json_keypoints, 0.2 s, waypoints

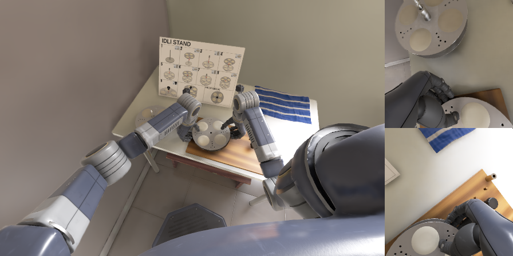R 432 -310 53, 26 50 -83, -25 -80 -55, 27, tips 15 26 125, 21 68 125, 4 68 126, -13 68 122, -28 70 110. L 477 -159 42, -6 -56 -83, -24 -79 56, 27, tips 15 -26 125, 21 -68 126, 4 -67 125, -13 -68 122, -28 -70 109. Base. Camera 99 -24 709, 50 -17 -85, -32 -95 0
{"right": {"points": [400.2, -369.2, 152.0, 437.3, -291.1, 65.6, 425.8, -328.3, 39.6], "thumb": [15.0, 26.1, 124.6], "index": [20.8, 68.1, 125.4], "middle": [4.0, 67.8, 125.7], "ring": [-12.6, 68.4, 121.8], "little": [-27.9, 69.8, 109.7]}, "left": {"points": [484.3, -91.9, 141.2, 471.1, -177.8, 55.2, 482.4, -140.8, 29.1], "thumb": [15.1, -26.0, 124.6], "index": [21.4, -67.7, 125.6], "middle": [4.0, -67.5, 125.0], "ring": [-12.9, -68.1, 121.9], "little": [-27.7, -69.8, 109.2]}, "base": [0.0, 0.0, 0.000]}

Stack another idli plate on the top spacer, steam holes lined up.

{"right": {"points": [404.4, -355.1, 149.6, 441.6, -276.3, 63.8, 430.2, -313.0, 37.7], "thumb": [15.2, 26.9, 124.6], "index": [20.5, 67.1, 125.0], "middle": [4.0, 67.9, 125.6], "ring": [-12.5, 67.5, 121.7], "little": [-27.9, 70.0, 109.7]}, "left": {"points": [484.4, -92.7, 140.3, 471.2, -178.4, 54.2, 482.5, -141.6, 28.4], "thumb": [15.2, -26.1, 124.6], "index": [21.4, -67.5, 125.5], "middle": [4.0, -66.8, 124.7], "ring": [-12.5, -67.8, 121.7], "little": [-27.7, -69.4, 109.3]}}
